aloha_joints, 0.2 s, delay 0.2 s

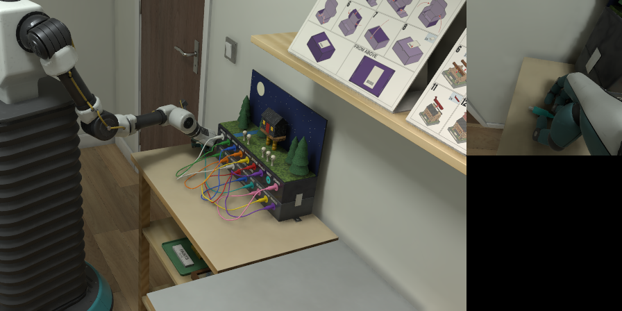R joints 20 6 68 5 -43 40, 593 -272 7, 24 37 -90, 83 -55 0, 11, tips 17 28 107, 18 66 108, 6 44 74, -10 41 66, -22 39 60. Torso joints 424. Base. Camera -862 -1685 1067, 67 58 -47, 68 -73 8
[0.350, 0.109, 1.185, 0.084, -0.759, 0.705, 0.12, 0.017, 0.028, 0.107, 0.018, 0.066, 0.108, 0.006, 0.044, 0.074, -0.010, 0.041, 0.066, -0.022, 0.039, 0.060, 0.424, 0.000, 0.000, 0.000]

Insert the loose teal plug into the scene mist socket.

[0.360, 0.105, 1.129, 0.080, -0.713, 0.701, 0.12, 0.017, 0.028, 0.107, 0.017, 0.066, 0.108, 0.006, 0.043, 0.074, -0.010, 0.041, 0.066, -0.021, 0.039, 0.060, 0.424, 0.000, 0.000, 0.000]
